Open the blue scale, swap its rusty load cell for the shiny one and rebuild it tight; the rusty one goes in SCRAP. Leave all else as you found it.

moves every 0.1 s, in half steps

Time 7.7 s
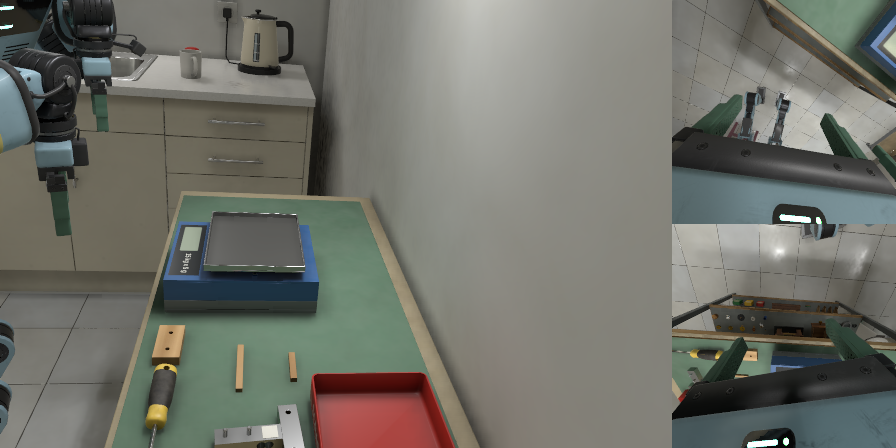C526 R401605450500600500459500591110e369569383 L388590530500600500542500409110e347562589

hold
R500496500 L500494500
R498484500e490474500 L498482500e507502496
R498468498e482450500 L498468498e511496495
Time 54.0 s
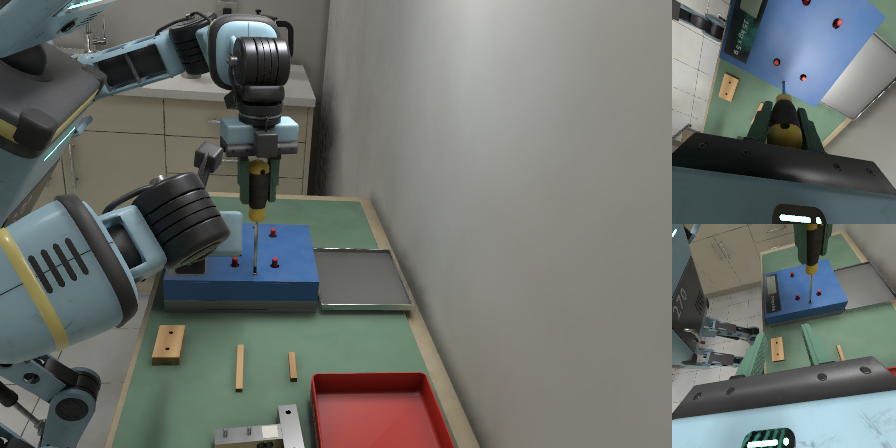C526 R463592414489556582599499514048e408578324 L476595459501600499587500549033e439545527

L500508500500382500500e490478496
L500508500500384500500e490478494
L500508500500384500500e490480494
L500508500500384500500e490480492
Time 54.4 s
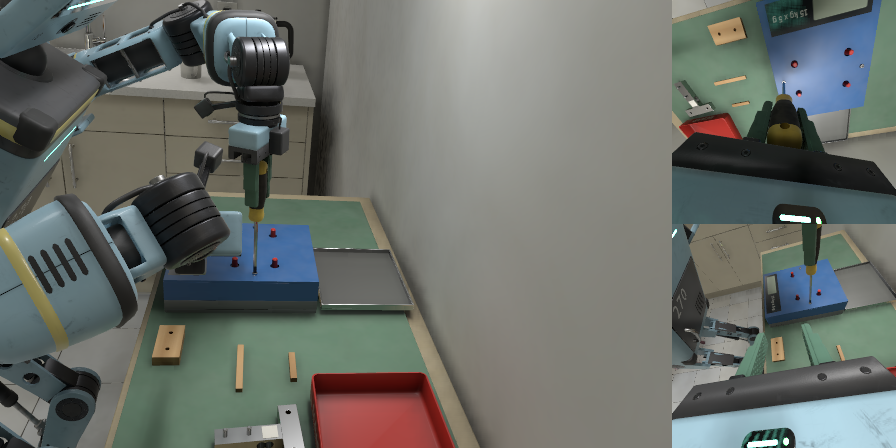C526 R463592414489556582599499514048e408578324 L476595459501600500520500598033e437540526

L500508500500384500500e490480492
L500508500500382500500e488478489
L500508498500390500500
L500508498500430500500
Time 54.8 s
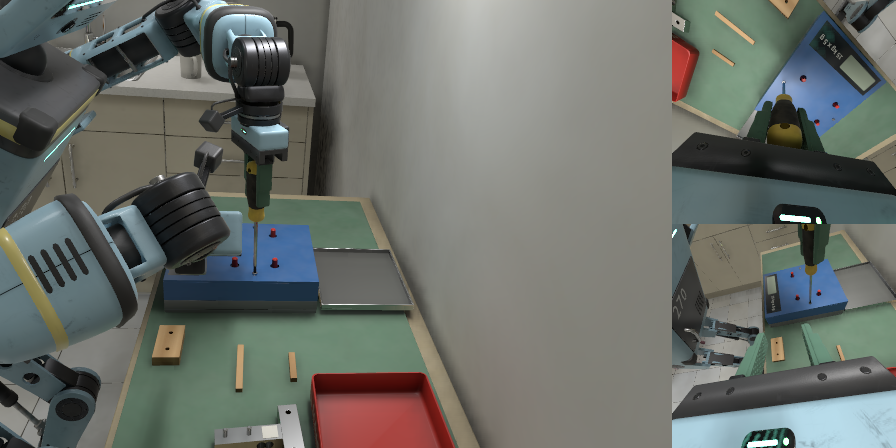C526 R463592414489556582599499514048e408578324 L476595459501600501441500581033e435536524

L502506500
L502500500
L502492500500506500500
L500490500500546500500
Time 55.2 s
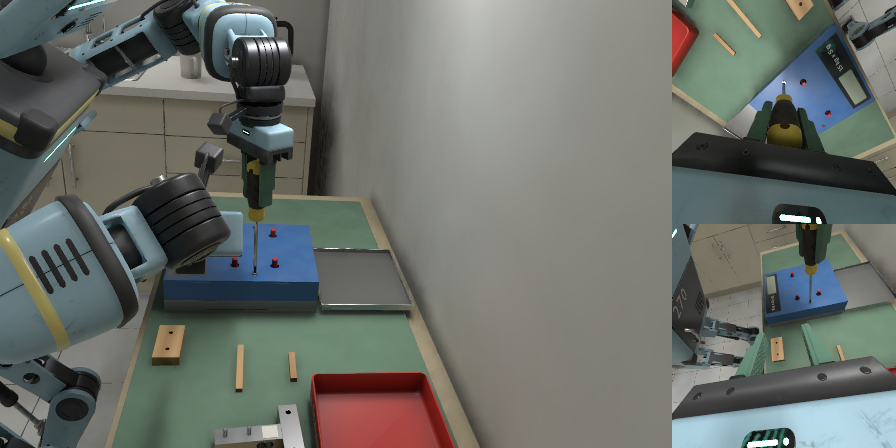C526 R463592414489556582599500514048e408578324 L476594459500600501434499575033e434535523

L500494500500590500500
L500500500500610500500
L502500500500614500500
L500500500500614500500
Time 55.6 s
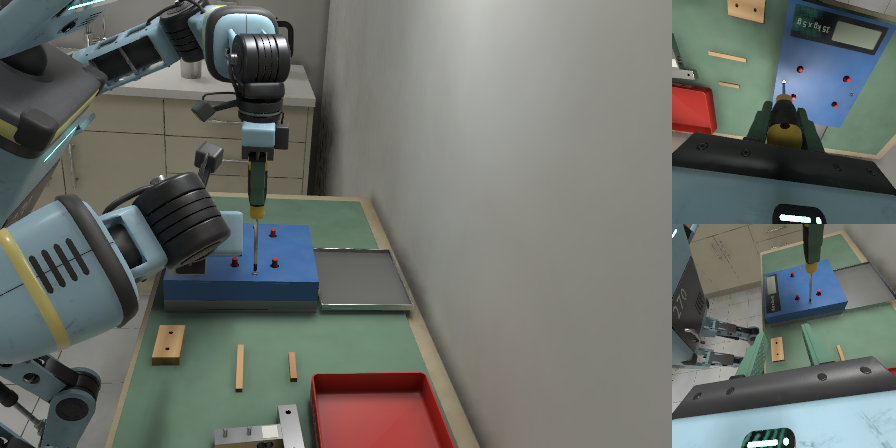C526 R463592414489556582599499514048e408578324 L476593459501600501502499600033e437539525

L500498500500614500500e508516506
L500498500500614500500
L500500500500614500500
L500502498500614500500
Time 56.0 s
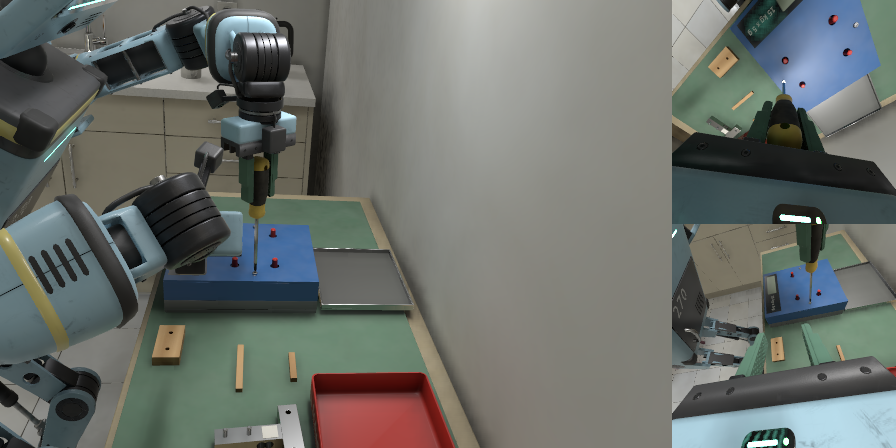C526 R463592414489556582599499514048e408578324 L476593459501600500569500572033e439544527

L500500498500616500500
L500498500500616500500
L500500500500616500500e504510500
L500500500500614500500
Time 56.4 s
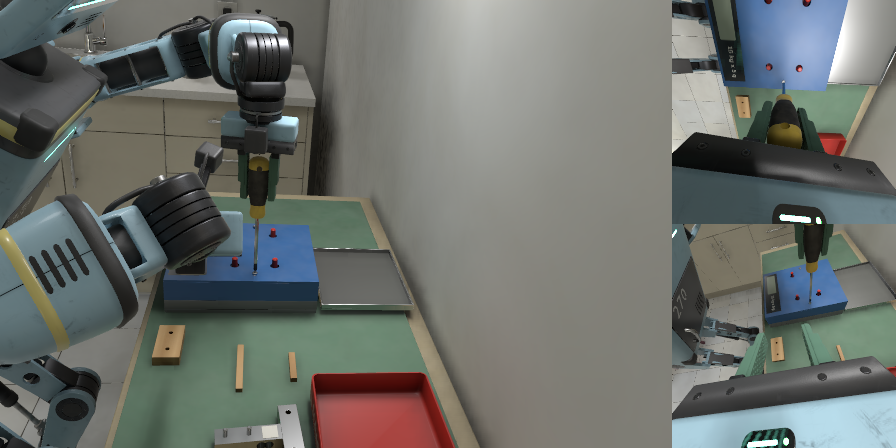C526 R463592414489556582599499514048e408578324 L476593459500600499599500484033e440548527

L500500498500616500500
L500500500500616500500
L500500500500614498500
L498500500500614498500
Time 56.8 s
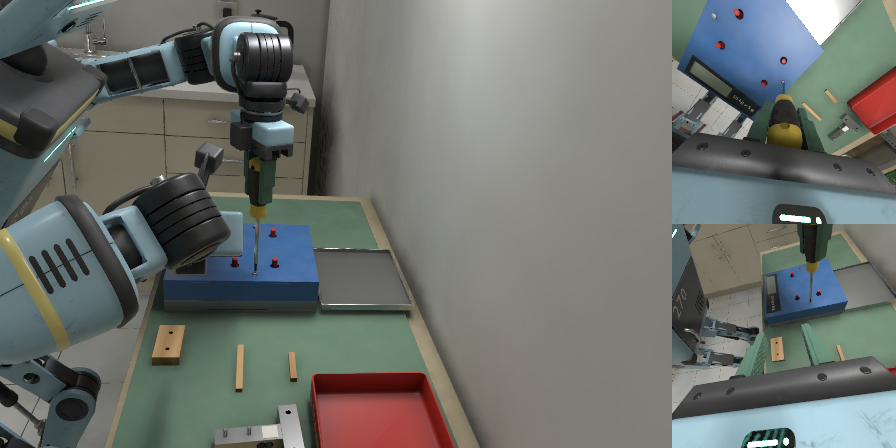C526 R463592414489556582599499514048e408578324 L476593459499600499553499415033e442551527

L498500500500616500500
L500500500502616500500
L500500500502616500500
L500500500500616500500e500502498
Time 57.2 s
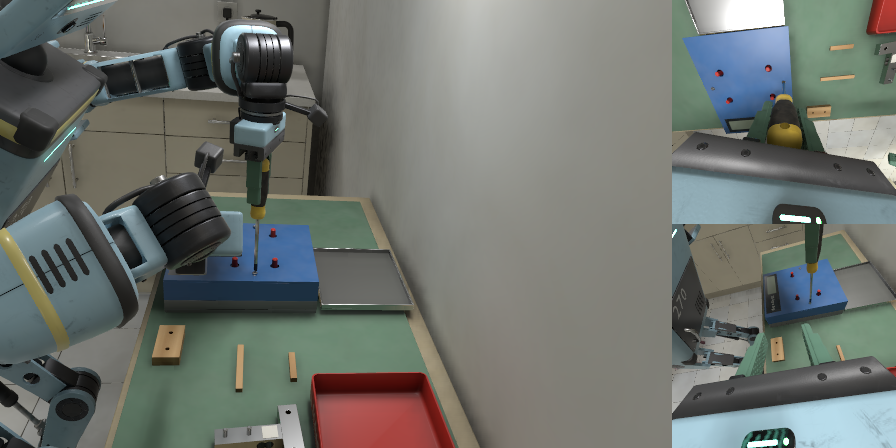C526 R463592414489556582599499514048e408578324 L476593459499600500481500402033e442554526

L498500500500608500500
L500500500500568498500
L500504500
L500508500
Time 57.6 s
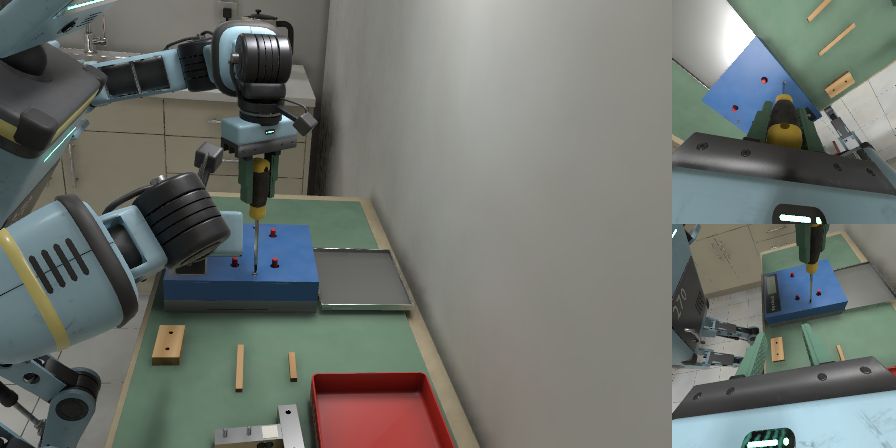C526 R463592414489556582599499514048e408578324 L476594459499600500427500431033e443555526

L500512500
L500510500500500500500
hold
hold
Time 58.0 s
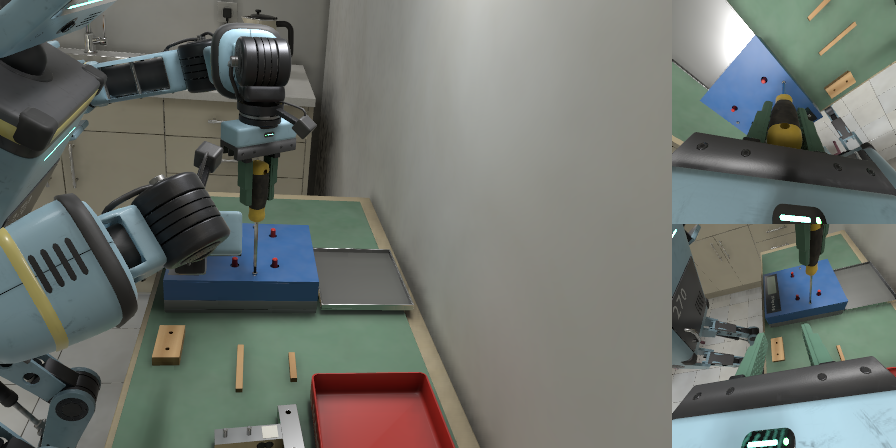C526 R463592414489556582599499514048e408578324 L476595459499600500427500432033e443555526

L502508500500452500500
L502508500500404500500
L502508500500386500500
L502508500500384500500
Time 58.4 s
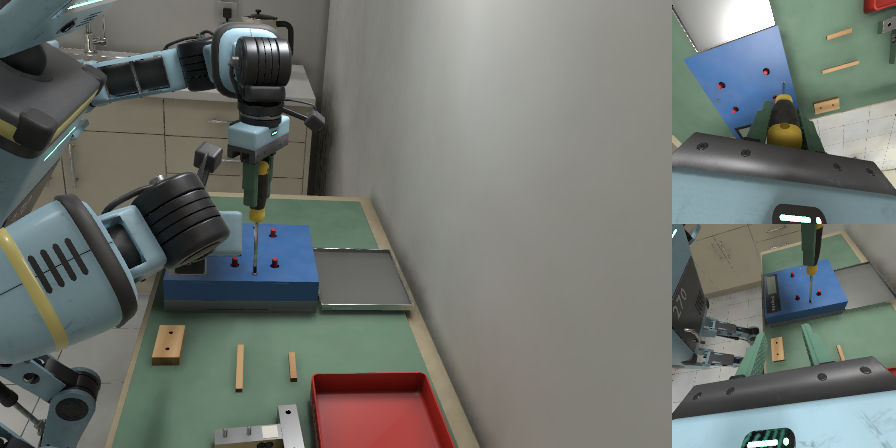C526 R463592414489556582599499514048e408578324 L476595459499600500473500404033e442554526

L502508500498382500500
L502508500498382500500
L502508500500382500500
L502508498500384500500e494486506
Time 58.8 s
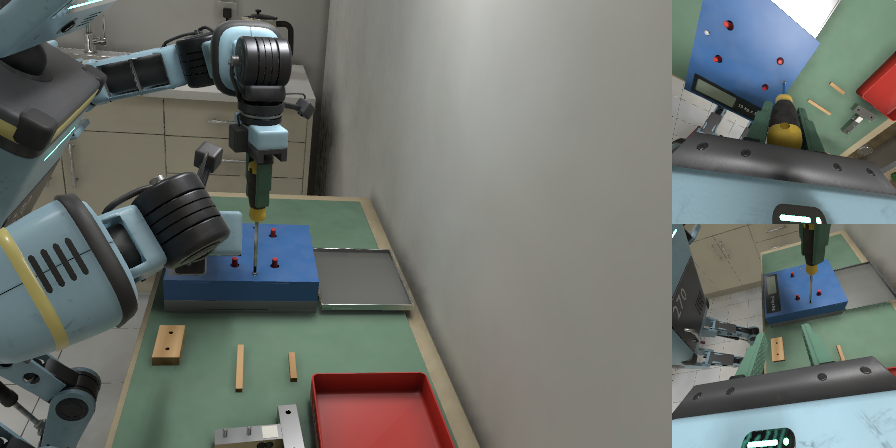C526 R463592414489556582599499514048e408578324 L476595459499600499555500417033e442552527

L502508500500384500500e494484506
L502508500498382500500e496486504
L502508500498382500500e496486504
L502508500500384500500
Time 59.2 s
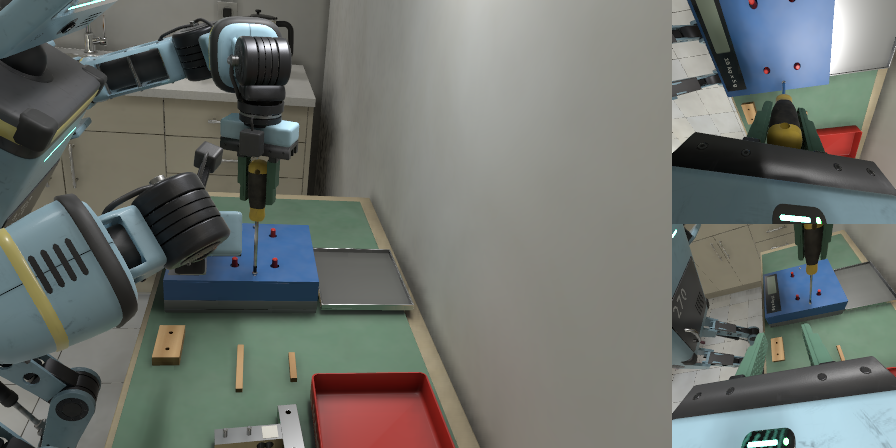C526 R463592414489556582599499514048e408578324 L476595459500600499599500487033e441548527

L502508500500384500500
L502508500500382500500
L500508500500382500500
L500508500500382500500
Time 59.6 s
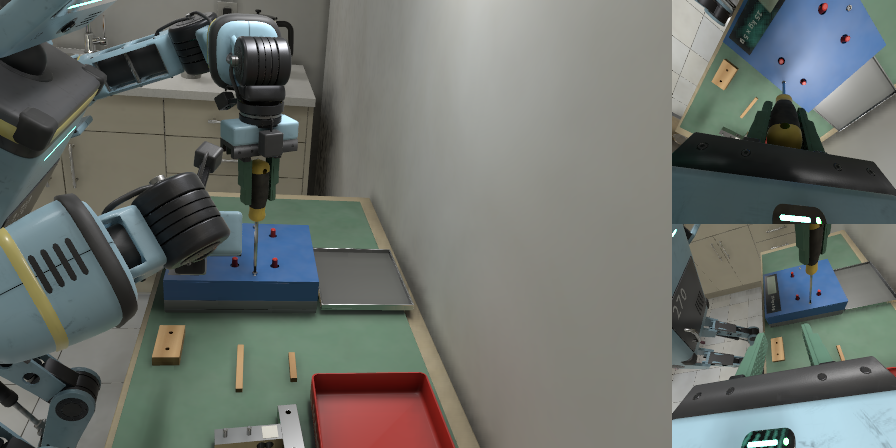C526 R463592414489556582599499514048e408578324 L476595459500600500575500567033e439545527

L500508500500384500500e490478496
L500508500500384500500e488476495
L500508500500382500500e490478494
L500508500500382500500
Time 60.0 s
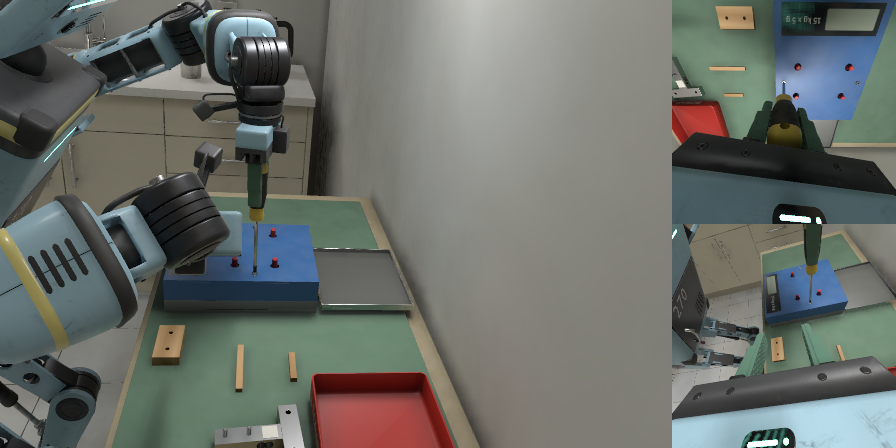C526 R463591414489556582599499514048e408578324 L476595459501600500498500600033e437540525

L500508500500384500500
L500508500500390500500
L500508498500430500500
L500506498500474500500
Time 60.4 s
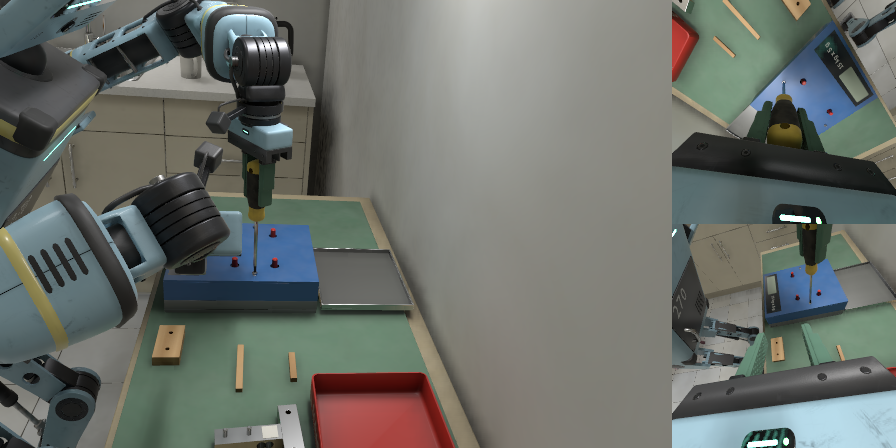C526 R463592414489556582599499514048e408578324 L476594459500600501435500576033e435537524

L500498500
L500492500500506500500
L502490500500546500500
L500494500500590500500
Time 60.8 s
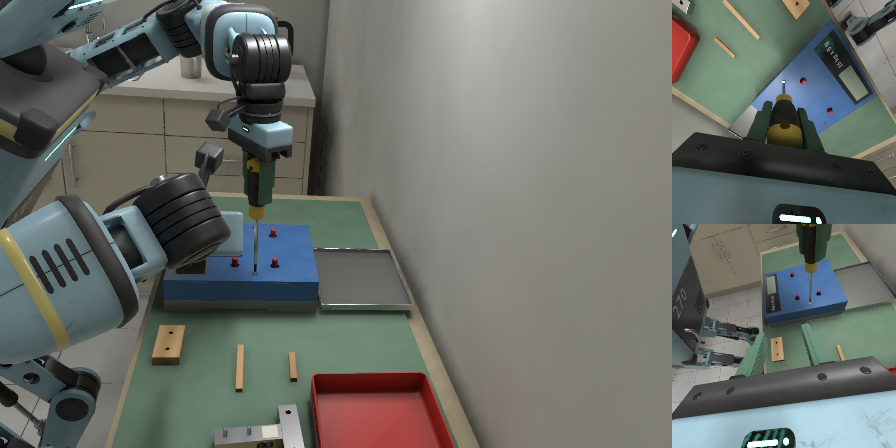C526 R463592414489556582599500514048e408578324 L476594459500600501436499577033e435537524

L500498500500612500500
L502500500500616500500e508516506
L502500500500614500500
L500500500500614498500
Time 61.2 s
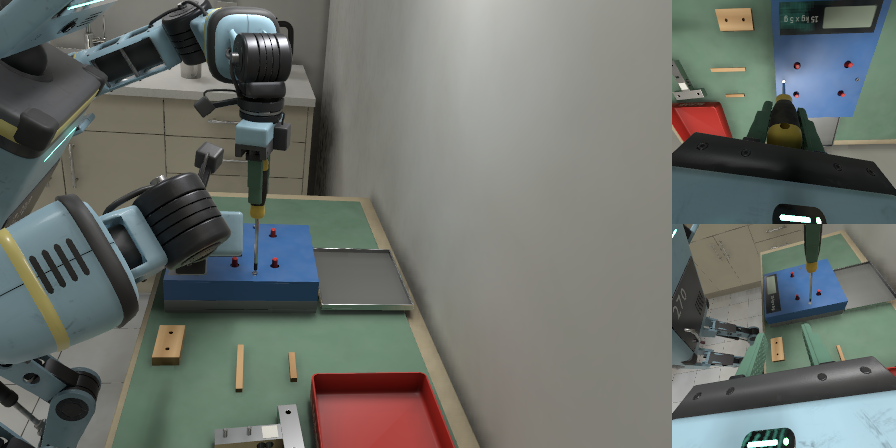C526 R463592414489556582599499514048e408578324 L477593459501600500523500597033e437541526

L500500500500616498500
L500500500500614500500
L500500500500614500500
L500500500500616500500
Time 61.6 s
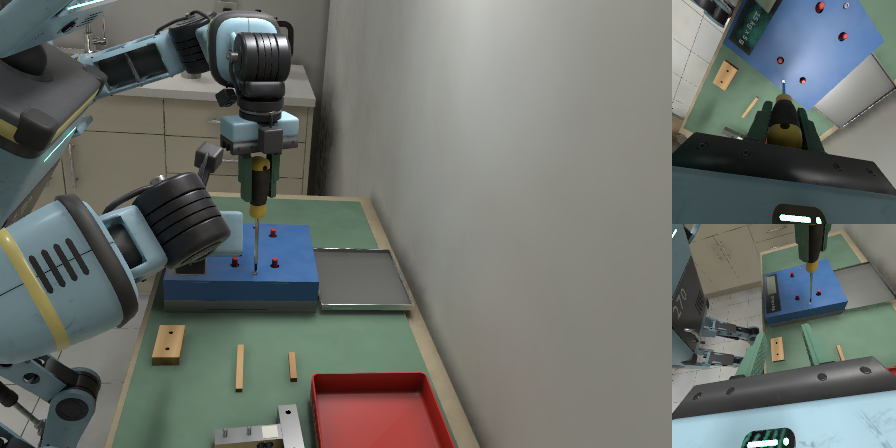C526 R463592414489556582599499514048e408578324 L477593459501600499588500547033e440546527

L500500498502616500500
L500500498502614500500e504514496
L498500498500616500500
L500500500500614500500
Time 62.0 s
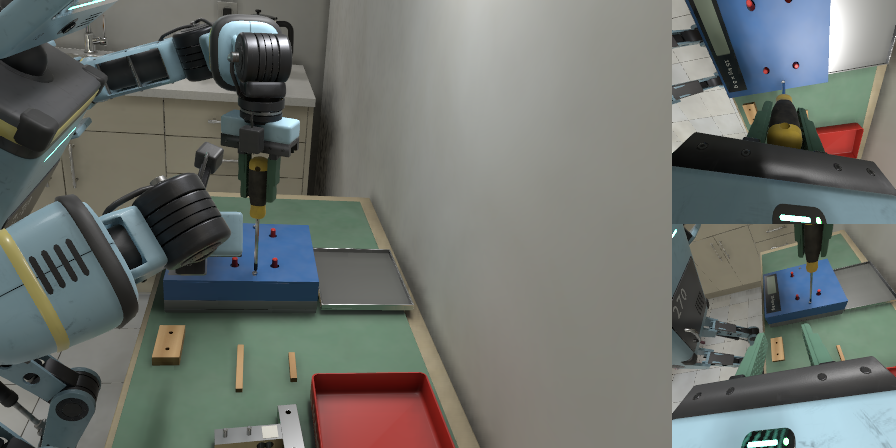C526 R463592414489556582599500514048e408578324 L476593459500600499593500463033e441549527

L500498502500614500500
L500500500500616500500
L500500500500616500500e502508498
L498500500500616500500
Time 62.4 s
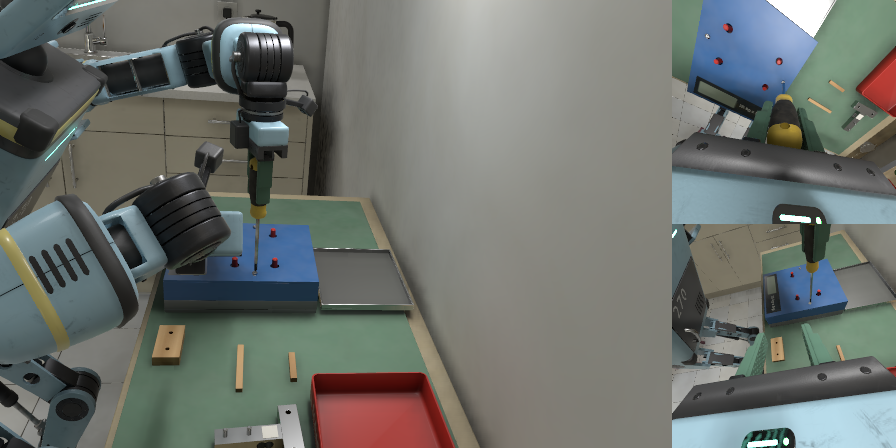C526 R463592414489556582599499514048e408578324 L476593459499600499533500406033e442552526

L498498500500614500500
L500500500500616498500
L500500500502616498500
L498500500502606500500
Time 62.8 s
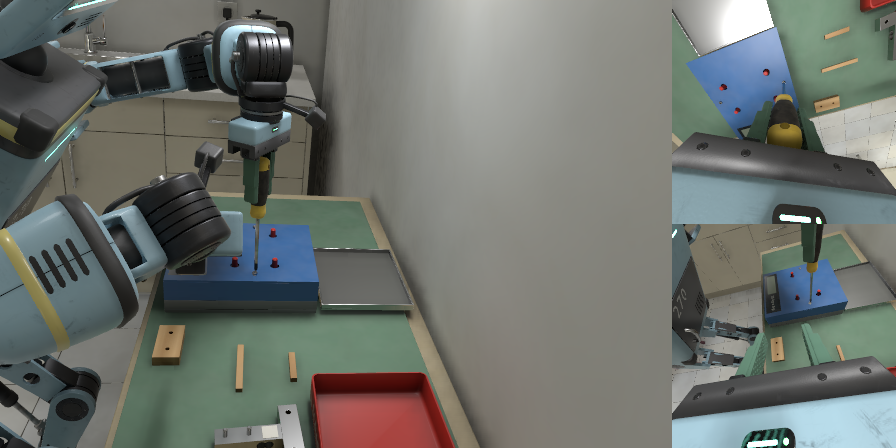C526 R463592414489556582599499514048e408578324 L476593459499600500451500413033e443555526

L500502500500568500500
L500504500
L500508500500504500500
L500512500
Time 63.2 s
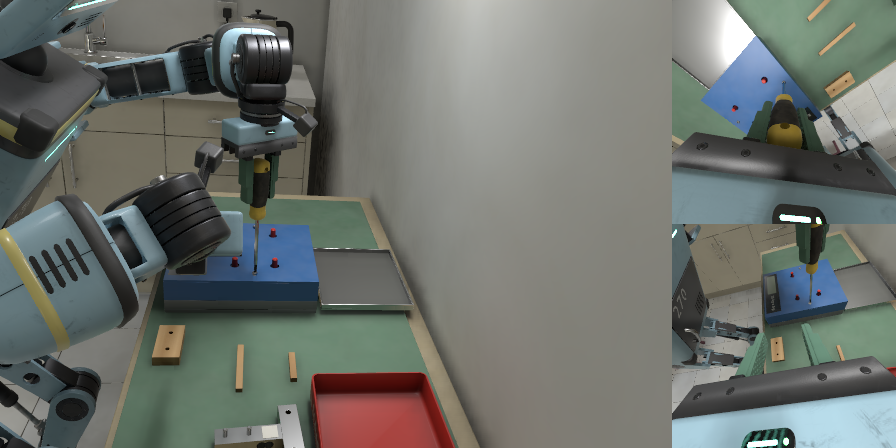C526 R463592414489556582599499514048e408578324 L476594459499600500427499432033e443556526

L500510500
hold
hold
L502508500500450500500e494476504
